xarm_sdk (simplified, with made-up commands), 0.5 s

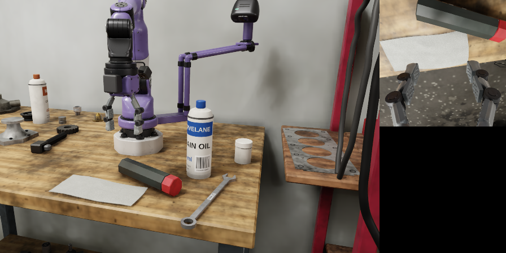R 236 -115 1139, 0 0 -100, 77 64 0, 59. Camera 874 -304 1327, -84 47 -27, 48 88 2
arm.set_servo_cartesian([235.9, -115.5, 1139.2, 179.7, -0.1, 129.8])
arm.set_gripper_position(614)

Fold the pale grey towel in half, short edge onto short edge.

arm.set_servo_cartesian([227.4, -156.5, 1050.5, 180.0, 0.2, 129.9])
